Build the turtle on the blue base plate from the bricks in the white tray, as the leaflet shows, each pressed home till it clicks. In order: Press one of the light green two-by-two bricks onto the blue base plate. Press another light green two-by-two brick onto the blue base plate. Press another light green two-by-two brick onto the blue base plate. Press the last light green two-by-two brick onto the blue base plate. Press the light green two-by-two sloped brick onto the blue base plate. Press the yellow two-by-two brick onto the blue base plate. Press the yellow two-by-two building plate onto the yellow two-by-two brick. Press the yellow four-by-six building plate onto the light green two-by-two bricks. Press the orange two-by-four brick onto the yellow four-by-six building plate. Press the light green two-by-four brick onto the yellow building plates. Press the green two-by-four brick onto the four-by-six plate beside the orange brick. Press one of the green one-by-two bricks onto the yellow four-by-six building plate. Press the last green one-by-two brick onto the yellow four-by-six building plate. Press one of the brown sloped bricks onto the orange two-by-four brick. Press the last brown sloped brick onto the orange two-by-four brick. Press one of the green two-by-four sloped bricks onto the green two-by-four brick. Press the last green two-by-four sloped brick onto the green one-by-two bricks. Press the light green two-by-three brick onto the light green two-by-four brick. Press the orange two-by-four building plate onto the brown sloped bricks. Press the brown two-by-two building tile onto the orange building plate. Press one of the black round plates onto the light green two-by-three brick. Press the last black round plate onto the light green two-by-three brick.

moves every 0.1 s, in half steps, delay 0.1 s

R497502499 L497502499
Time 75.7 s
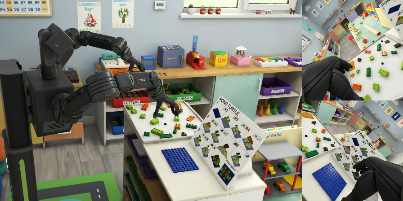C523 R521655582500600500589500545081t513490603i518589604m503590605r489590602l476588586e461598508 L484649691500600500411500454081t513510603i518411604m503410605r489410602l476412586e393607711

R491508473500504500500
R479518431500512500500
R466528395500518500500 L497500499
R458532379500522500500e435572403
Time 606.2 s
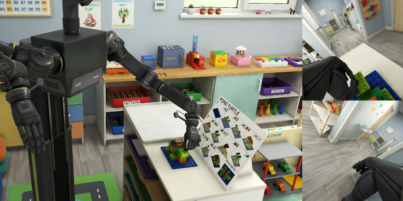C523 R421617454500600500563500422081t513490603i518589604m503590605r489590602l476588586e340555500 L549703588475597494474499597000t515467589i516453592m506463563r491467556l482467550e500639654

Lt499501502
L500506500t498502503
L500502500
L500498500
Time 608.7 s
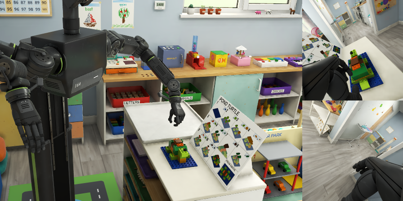C523 R421617454500600500563500422081t513490603i518589604m503590605r489590602l476588586e340555500 L536692629481598490454500589014t514479591i514442592m506463563r491467556l482467550e486608688

L549506620506462493500
L565504614506458493500
L582504601508456493500
L589506587508454493500
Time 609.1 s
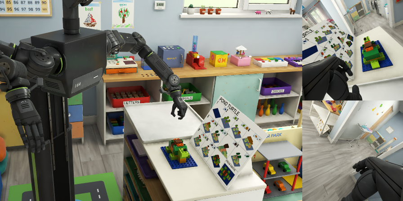C523 R421617454500600500563500422081t513490603i518589604m503590605r489590602l476588586e339555500 L544693651487599488434500575014t514479591i514442592m506463563r491467556l482467550e482604691

L596506571509454494500
L598508560509454494500
L596512552510454494500
L595518543510454494500
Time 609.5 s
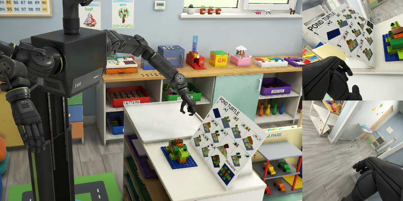C523 R421617454500600500563500422081t513490603i518589604m503590605r489590602l476588586e340555500 L560693663493599490417500556014t514479591i514442592m506463563r491467556l482467550e485607689

L592524536510454494500
L587532529509454494500
L578544522511454495500
L569554515511454495500
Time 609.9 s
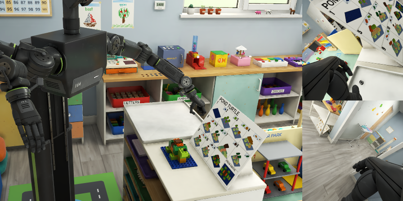C523 R421617454500600500563500422081t513490603i518589604m503590605r489590602l476588586e340555500 L575697669497600494405500532014t514479591i514442592m506463563r491467556l482467550e491615683

L551560509511456495500
L535562505509462496500
L520546501507474497500
hold
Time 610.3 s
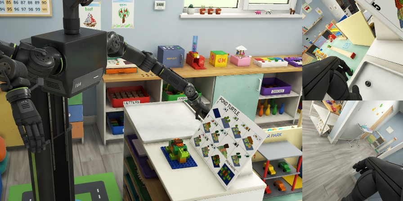C523 R421617454499600500563500422081t513490603i518589604m503590605r489590602l476588586e340555500 L583706671499600498401500511014t514479591i514442592m506463563r491467556l482467550e497623673

hold
hold
hold
L497526493
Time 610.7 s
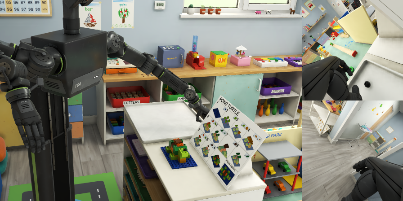C523 R421617454499600500563500422081t513490603i518589604m503590605r489590602l476588586e339555500 L584709671500600500400500505014t514479591i514442592m506463563r491467556l482467550e499625671

L496546484
L496558484500498500500
L499556492
L499546498
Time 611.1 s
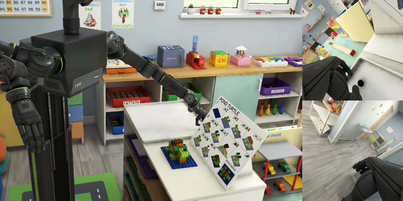C523 R421617454499600500563500422081t513490603i518589604m503590605r489590602l476588586e339555500 L583715669500600500400500504014t514479591i514442592m506463563r491467556l482467550e499630666

L498536501
L501526502
L499520503
L501514502
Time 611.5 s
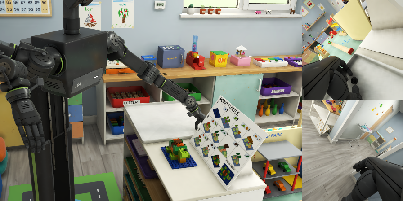C523 R421617454499600500563500422081t513490603i518589604m503590605r489590602l476588586e340555500 L583721669500600500400500504014t514479591i514442592m506463563r491467556l482467550e501635659

hold
hold
Li499499500
hold
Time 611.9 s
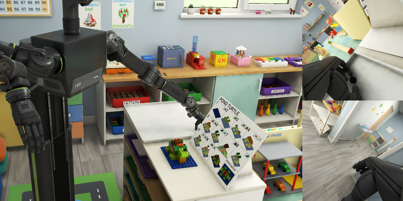C523 R421617454500600500563501422081t513490603i518589604m503590605r489590602l476588586e340555500 L583722669500600500400500504014t514479590i514442591m506463563r491467556l482467550e502636656

Lt501500500
Lt501495500i500504501
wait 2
L498506501i500505500
Lt500499500
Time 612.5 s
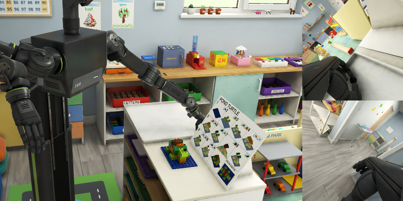C523 R421617454500600500563501422081t513490603i518589604m503590605r489590602l476588586e340555500 L583722669500600500400500504008t515475590i515446591m506463563r491467556l482467550e502636656

Lt500499500i501504501
Lt500502500i500500501
Lt500499499i500502499m500501499r500500499l500500499
Lt501495498i501504498m500500497r500500497l500500498
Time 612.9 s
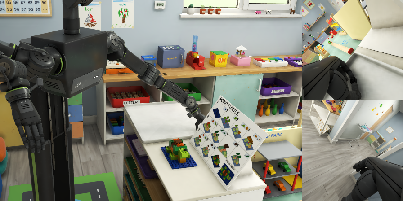C523 R421617454500600500563500422081t513490603i518589604m503590605r489590602l476588586e340555500 L583722669500600500400500504006t514475590i515449591m506463563r491467556l482467550e502636656

L501506502t501494498i501505498l501500498
Lt501494498i501506498m500500497l501500498
Lm500500497r500500498l501500498
L501502502r500500498
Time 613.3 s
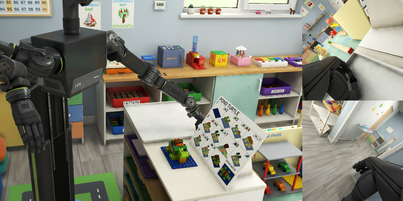C523 R421617454500600500563500422081t513490603i518589604m503590605r489590602l476588586e340555500 L583722669500600500400500504005t515474590i516450590m506463559r491467553l483467548e502636656

L501498502t501494498m500500497r500500498l500500498
L501492502r500500498l500500498
L501486502
L501480502m500500498r500500498l500499498
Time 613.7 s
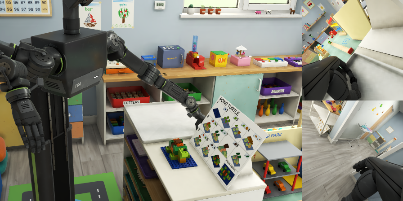C523 R421617454499600500563501422081t513490603i518589604m503590605r489590602l476588586e340555500 L583721669500600500400500504005t515474590i515450591m506463556r492467551l482467546e502635657

L501476502
L498472501e496464543
L498470501m500499498r500499499l500499499
L498472501
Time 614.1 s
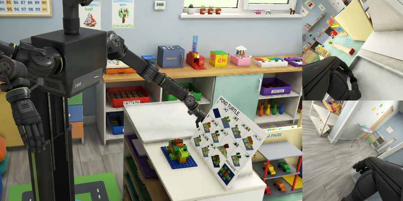C523 R421617454499600500563501422081t513490603i518589604m503590605r489590602l476588586e340555500 L583718669500600500400500504005t515474590i515450591m506463554r492467549l482466544e500632663

hold
hold
Lr500499499l500499499
hold
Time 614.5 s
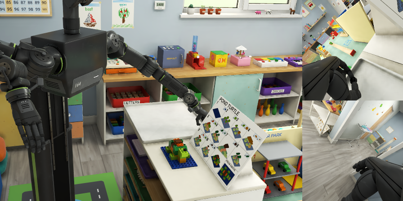C523 R421617454500600500563501422081t513490603i518589604m503590605r489590602l476588586e340554500 L583714669500600500400500504005t515474590i515450591m506462553r492466548l482466543e500628667

hold
L496482500500514500500
L489464500500530500500r499499500
L478452498500540500500
L468450496500546500500
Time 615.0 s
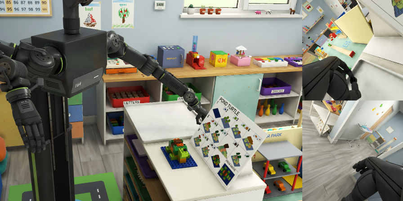C523 R421617454499600500563501422081t513490603i518589604m503590605r489590602l476588586e340554500 L583712669500600500400500508005t515474590i515450591m506462552r492465547l482465542e499626670

L458454491498546501500
L450460488498548501500
L443468487498548501500
L438474484498548501500
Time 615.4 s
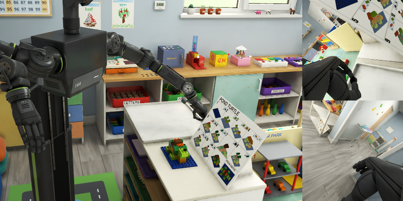C523 R421617454499600500563500422081t513490603i518589604m503590605r489590602l476588586e340554500 L577703668500600500407500536005t515474590i515450591m506462552r491464547l481465542e494620678

L434478481498546501500
L433484478498546501500
L431488474500546500500
L428492471498548501500
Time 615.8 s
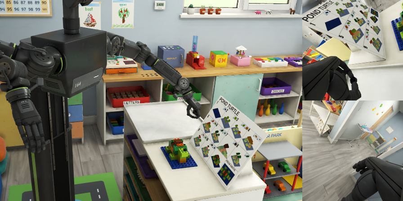C523 R421617454499600500563500422081t513490603i518589604m503590605r489590602l476588586e340554500 L566699665500600500420500559005t515474590i515450591m506462552r491464547l481465542e488614685

L427494469498548501500e485462521
L426498465498548501500e488464518
L425500459500546500500e489468515
L425500453500546500500
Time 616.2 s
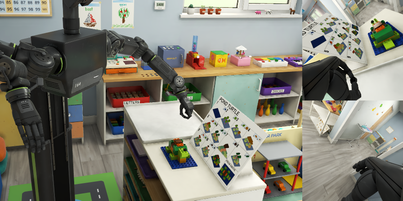C523 R421617454500600500563500422081t513490603i518589604m503590605r489590602l476588586e340555500 L554698660501600500439500579005t515474590i515450591m506462552r491464547l481465542e485609688

L428500445499546503500
L429500436499548503500
L435500425499548503500
L441500414498548501500
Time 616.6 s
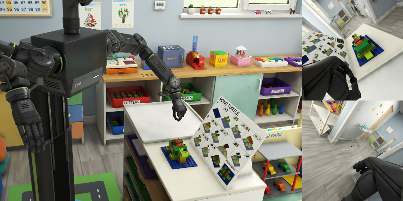C523 R421617454500600500563500422081t513490603i518589604m503590605r489590602l476588586e340554500 L543697653500600500459500591005t515474590i515450591m506462552r491464547l481465542e483605690

L451500401498546501500
L462500390500546500500
L479500379500544500500
L495500370500544500500
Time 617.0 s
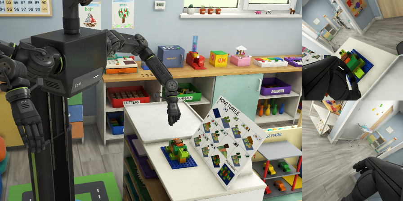C523 R421617454500600500563500422081t513490603i518589604m503590605r489590602l476588586e340554500 L533697636500600500488500599005t515474590i515450591m506462552r491464547l481465542e485607689

L511500366500540500500
L524498367500534500500
L535500369500528500500
L544502374500524500500
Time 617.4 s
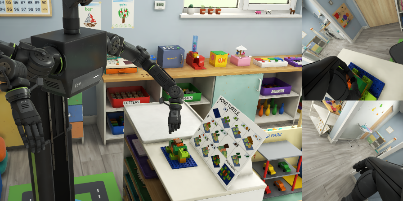C523 R421617454499600500563500422081t513490603i518589604m503590605r489590602l476588586e340554500 L533697614500600500512500599005t515474590i515450591m506462552r491464547l481465542e489622680

L548506384499518498500
L546510400499514498500
L538520422
L527528448
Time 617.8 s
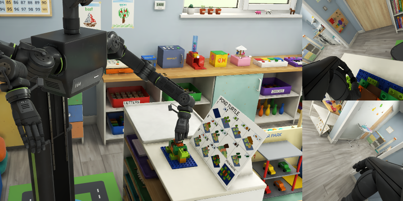C523 R421617454499600500563501422081t513490603i518589604m503590605r489590602l476588586e340554500 L541698594500600500524500597005t515474590i515450591m506462552r491464547l481465542e497634663

L514524471
hold
hold
hold
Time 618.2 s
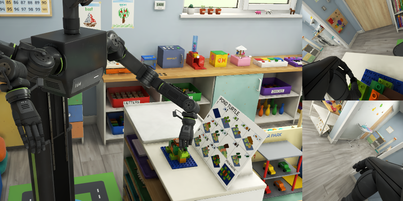C523 R421617453499600500563501422081t513490603i518589604m503590605r489590602l476588586e339554500 L545701587500600500526500597005t515474590i515450591m506462552r491464547l481465542e500638655

hold
L500504500
L502506499
L502512499
L500516500
